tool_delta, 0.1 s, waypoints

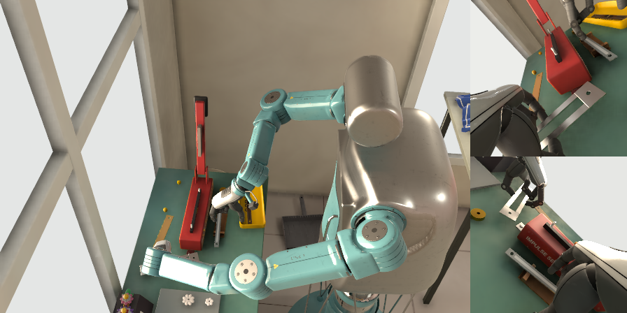R -21 1265 998, 14 99 -1, -98 14 11, 50, tips 16 3 124, 15 90 126, 7 44 74. L -199 1306 848, 7 100 4, 23 2 -97, 18, tips 18 -24 106, 17 -69 108, 6 -45 63. Base. Camera 2119, 0 70 71, 100 0 0

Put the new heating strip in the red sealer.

R499502517500500500500t500500500i500500500m500500500 L500500499500500500486t500494498i501509497m500500500 B500500500
